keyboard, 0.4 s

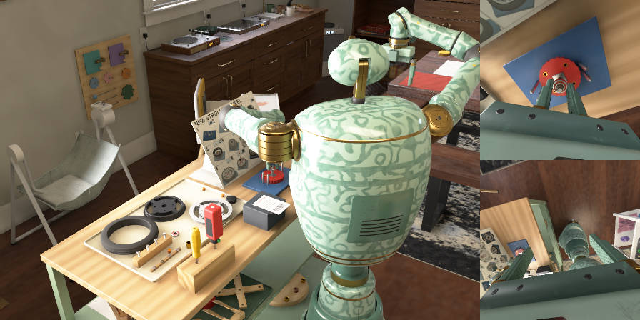R 546 601 1713, 0 100 0, 80 0 -60, 110. L 106 978 1758, -1 100 0, 96 1 27, 27. Base. Camera 1050, -1 47 88, 100 3 0

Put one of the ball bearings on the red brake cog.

L> f10 w1 x27
